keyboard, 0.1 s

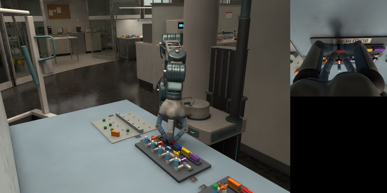R 91 456 826, -8 99 -11, -21 -12 -97, 18, tips 0 -19 157, 19 0 157, 0 19 157, -18 0 157. Base. Camera 502, -1 32 95, 100 3 0

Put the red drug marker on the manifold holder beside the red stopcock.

> a1 f1 s2 i2 l1 x15
